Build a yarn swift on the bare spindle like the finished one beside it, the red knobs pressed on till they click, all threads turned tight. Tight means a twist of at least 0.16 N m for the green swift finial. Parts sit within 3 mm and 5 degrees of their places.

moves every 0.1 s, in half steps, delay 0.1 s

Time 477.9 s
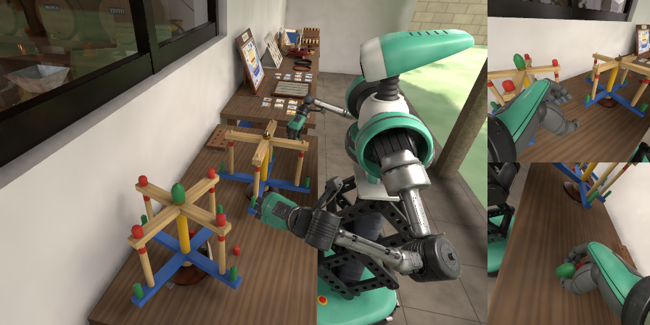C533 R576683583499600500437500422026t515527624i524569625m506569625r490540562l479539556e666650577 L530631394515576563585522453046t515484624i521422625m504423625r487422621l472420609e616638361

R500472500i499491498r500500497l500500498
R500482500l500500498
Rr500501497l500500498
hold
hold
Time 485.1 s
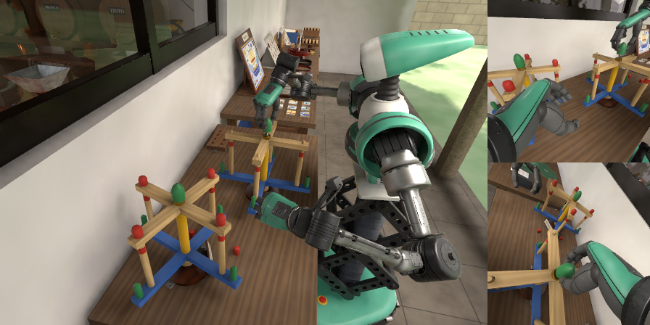C533 R528613484501600500430501429026t516527624i524568626m506568625r490543556l478542551e571610568 L530631394515576563585522453046t515484624i521422625m504423625r487422621l472420609e616638361

R500512500
R500512500
R500510500
R500510500
hold
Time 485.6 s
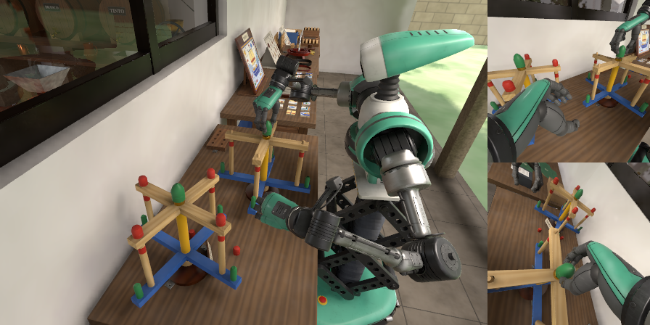C533 R528615484501600500430500429026t516527624i524568626m506568625r490543556l478542551e571611568 L530631394515576563585522453046t515484624i521422625m504423625r487422621l472420609e616638361

R500498500
hold
Rt500516496
hold
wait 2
R500500500500518500500
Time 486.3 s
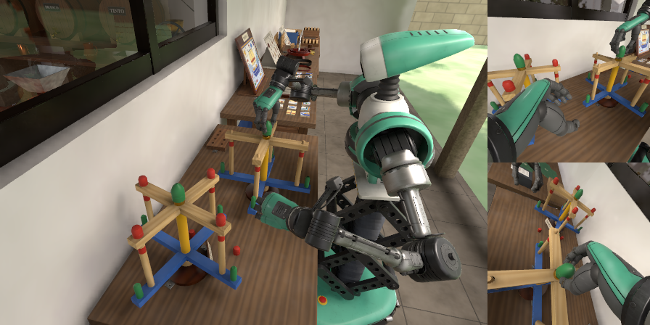C533 R528615484501600500430501429026t516527624i524568626m506568625r490543556l478542551e571611568 L530631394515576563585522453046t515484624i521422625m504423625r487422621l472420609e616638361

R500500500501540502500t501518495
R500500500501566502500
R500500500501586502500
R500500500500596500500e480444468
R500500500500594500500e484414467
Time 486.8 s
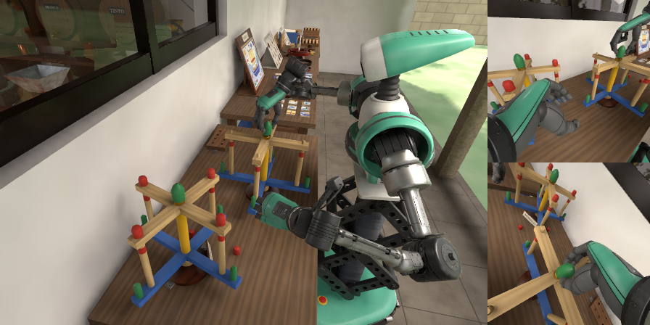C533 R528615483500600500402500482026t515527624i524568626m506568625r490543556l478542551e568604564 L530631394515576563585522453046t515484624i521422625m504423625r487422621l472420609e617638361

R500500500500578500500e492408472
R498500501500554500500t502513496i499493498m500495498e499422475
R498500501500508500500t501505499i500498499m500498499e511444507
R498498501500462500500t500499500i500501500m500501500e521478537
R499500503500418500500t500499500i500502500m500502500
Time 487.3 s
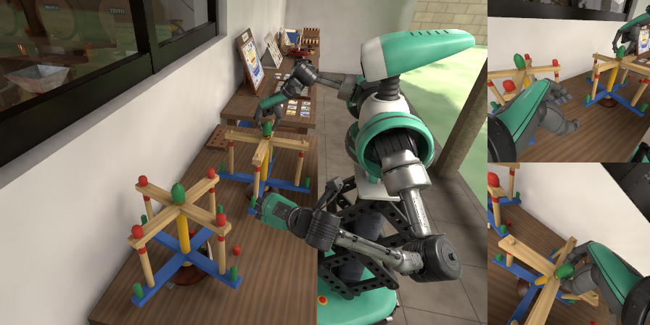C533 R528616484500600501400500509028t515525624i524569625m506568625r490543556l478542551e569587563 L530631394515576563585522453046t515484624i521422625m504423625r487422621l472420609e616638361

R501500502499392498500t499499500i500502500m500502500
R501500502499380498500t499499500i500503500m500503500
R500498500498376501500t500498500i500503500e519550538
R500500500498376501500
R500500500497376499500t500498500i500501500r500498502l500499502
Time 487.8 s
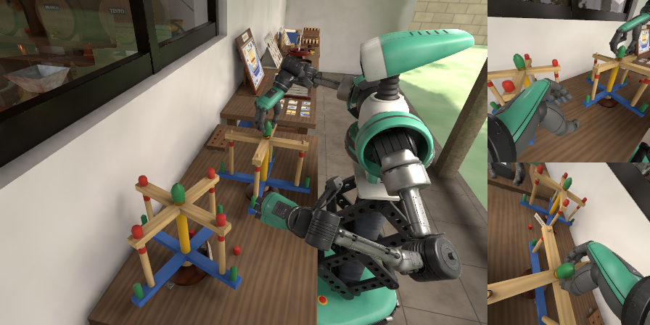C533 R528616484501600502432502426034t515523624i524573625m506572625r490543556l478542551e574599574 L530631394515576563585522453046t515484624i521422625m504423625r487422621l472420609e616638361

R499500498497376499500r500497504l500499503
R499500498497376499500t500499500i500499500
R499500498497378499500r500499506l501499506
R502500499497382499500t500503500i500497500m500497500r500500507l501498506e465472421
R502500499498402501500t500505500i500495500m500495500l501499505e478446438
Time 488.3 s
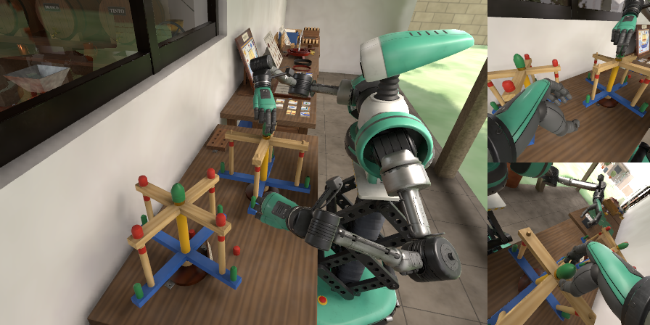C533 R528615484500600500535500406035t515522624i524572625m506572625r490540562l478540556e566602558 L530631394515576563585522453046t515484624i521422625m504423625r487422621l472420609e616638361

R500496500498432501500i500495500e487438456
R500498500500484500500t500501500i500499500m501500500
R500500500501536502500t501508498i499498499m500498499r500500499l500500499
R501500502501582502500t501515496i499495498m500495498r500500497l500500497
R501500502500608500500t502519495i499492498m500492497l501500497
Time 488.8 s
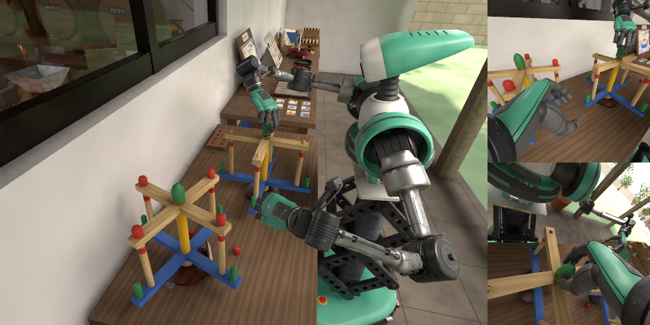C533 R528615483500600500552500415029t515525624i524568625m506569625r490540566l479539559e567595561 L530631394515576563585522453046t515484624i521422625m504423625r487422621l472420609e616638361

R501498502500620500500m500492497r500500497
R500498500500622500500i499491498m500491497r500500497l501501498e548470574
R502498499498620501500l501500498
R502496499499618503500r500500497l500500498
R500496500499616503500r500500497l500500498
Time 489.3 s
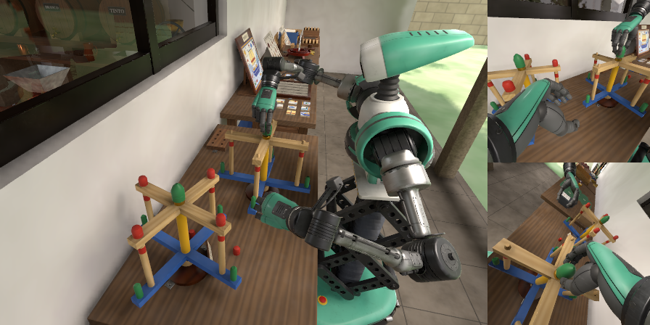C533 R528616484501600501452501412026t514527624i524568625m506568625r490540561l479540555e578588577 L530631394515576563585522453046t515484624i521422625m504423625r487422621l472420609e616638361

R500498500500616500500e506432480
R502496499500618500500r500501497l500501498
R501496497500620500500e483430431
R499496498499604503500
R500496500501578502500t503514496i498493498m499493497r500501499l500501499e488454435
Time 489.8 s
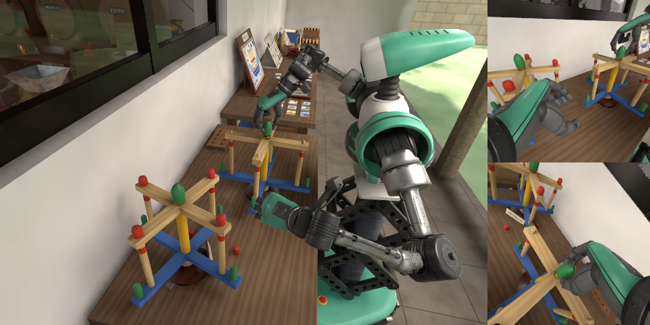C533 R528616484501600500400501497026t514526624i524567625m507568625r490541557l479540552e576572565 L530631394515576563585522453046t515484624i521422625m504423625r487422621l472420609e617638361

R500496500500526500500t501506499i499497499m500497499
R500496500500474500500t500500499i500501500m500501500r500500501l500500501e509502518
R499496503500428500500t500499500i501501500m501501500r500499501l500499501
R501498502500398500500t500499500i501502500m500502500e522544569
R501500502500386500500t499499500i500503500m500503500
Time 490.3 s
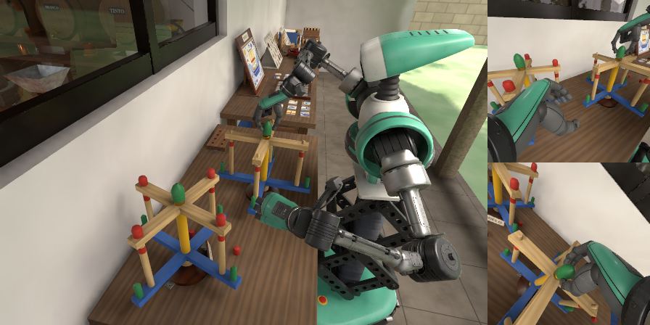C533 R528616484500600500401500486030t514524624i524569625m507569625r490541558l478541553e578574571 L530631394515576563585522453046t515484624i521422625m504423625r487422621l472420609e617638361

R500502500500384500500
R498502501499386498500t500499500
R498502501499388498500t500498500r500500502l501500502
R500500500499386498500t501498500r500498503l501499504
R502500499497382499500r500500505l500499503
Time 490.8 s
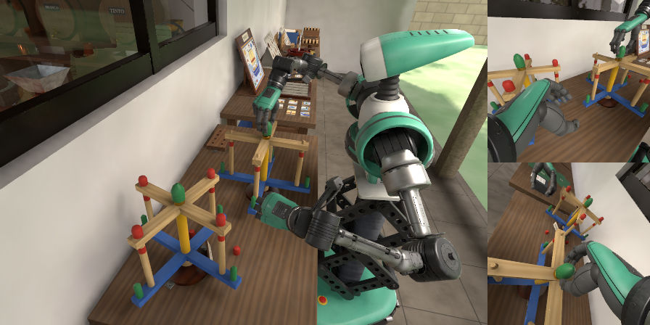C533 R528616484500600501459501409034t514523624i524571625m506572625r490540559l478540554e576590575 L530631394515576563585522453046t515484624i521422625m504423625r487422621l472420609e617638361

R502500499497380499500i500501500r500500504e454532434
R500502500499378498500r500501503l500500502
R501500497500388500500t500504500i500496500m500496500r500500504l501500504
R501502497500410500500
R502500499500440500500t500504500m500496500
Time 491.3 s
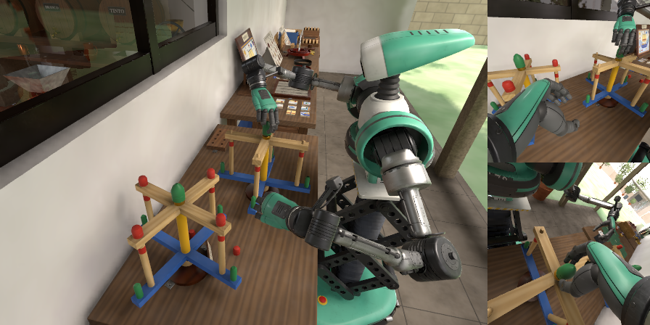C533 R528615483500600499557499418032t515523624i524570625m506570625r490540565l479539559e565595555 L530631394515576563585522453046t515484624i521422625m504423625r487422621l472420609e617638361

R501500502500472500500t501500500i499501500m500501500
Rt501506499i499498500m500498500r500500499l500500499
Rt501513497i499495499m500495498r500500497l500500497
hold
R502498499503512501500t501513497i500494499m500493498r500500497l501500497e502492511
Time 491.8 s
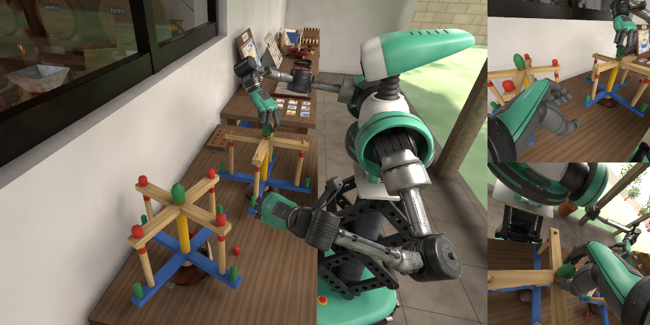C533 R528615484500600499572499430027t515526624i523567625m506568625r490540565l479539558e564595552 L530631394515576563585522453046t515484624i521422625m504423625r487422621l472420609e617638361

R499496498503534501500r500500497l501501497
R499496498501564502500t501512498i499495499r500500497
R500496500501594502500r500500497l500500498e537496585
R500496500501614502500t500514496i498494498r500500497l500500498
R498496501499622503500t501516496i499493498m499493498l500500498
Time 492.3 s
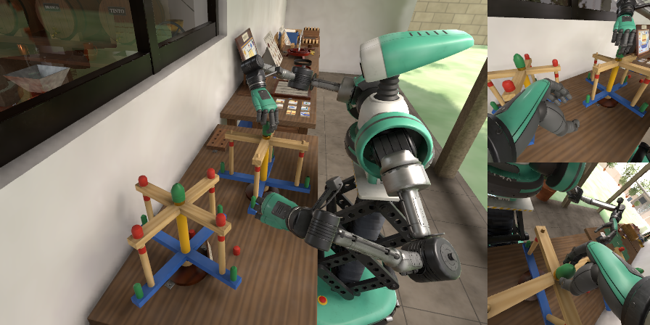C533 R528615483500600502527501404027t516526624i524567625m506568625r491540560l479540554e570593567 L530631394515576563585522453046t515484624i521422625m504423625r487422621l472420609e617638361

R498498501499620503500t501517495i499492498m499492497r500501497l500501498e550460568
R497496499498616501500l500501498
R497496499498612501500
R499496498498612501500r499501499l500501499e518434496
R499496498498612501500
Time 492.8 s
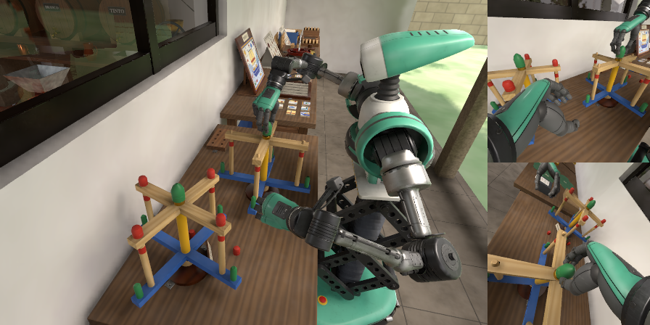C533 R528616483500600501430501428026t516526624i524567625m506567625r491541557l479541551e579580576 L531631394515576563585522453046t515484624i521422625m504423625r487422621l472420609e616638361

R499496498498616501500e494428445
R499496498499616503500r500502499
R497496499501600502500
R497496499500570500500t501513497i499494498m500494498r500501500
R498496501500516500500t501505499i500498499m500498499r500499500
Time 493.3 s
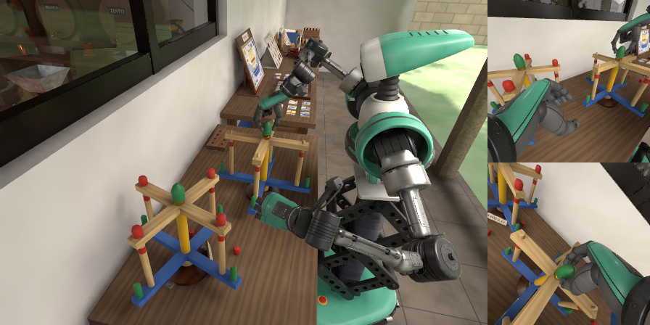C533 R528616483500600501401500514026t515526624i524567625m505567625r490543556l478542551e576567561 L530631394515576563585522453046t515484624i521422625m504423625r487422621l472420609e616638361

R498496501502466499500t501500500i500501500m500501500e508508524
R499496503501420497500t501499500i500502500m500502500r500499500
R501498502501394497500i500503500m500503500
R499502503499384498500t499499499i500504500m500503500e515562566
R498502501499386498500t499498499
